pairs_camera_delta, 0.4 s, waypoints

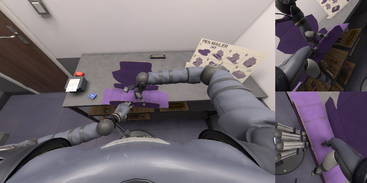R 18 67 668, 24 84 49, -43 -36 83, 96, tips 15 -12 123, 21 102 125, 4 107 125, -13 112 120, -28 103 103. L -65 146 631, 11 32 94, -46 85 -24, 96, tips 15 12 123, 21 -104 125, 4 -107 125, -11 -103 123, -28 -103 103. Base. Head -3 60. Camera 1461, 0 -50 -87

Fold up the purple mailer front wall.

R: position x=+6 y=+17 z=+9 rotation rx=+5.4 ry=-3.7 rz=+1.9 thumb thumb_x=+1 thumb_y=+0 thumb_z=+0 index index_x=+0 index_y=+4 index_z=-2 middle middle_x=+1 middle_y=+19 middle_z=-4 ring ring_x=+1 ring_y=-4 ring_z=+2 little little_x=+0 little_y=+1 little_z=-1 | L: position x=-3 y=-7 z=+3 rotation rx=-2.1 ry=-1.3 rz=+0.7 thumb thumb_x=+0 thumb_y=+0 thumb_z=+0 index index_x=+0 index_y=-2 index_z=-1 middle middle_x=+0 middle_y=+0 middle_z=+0 ring ring_x=-3 ring_y=-8 ring_z=-2 little little_x=-1 little_y=-2 little_z=-1 | head pan=-0.1 tilt=+0.0
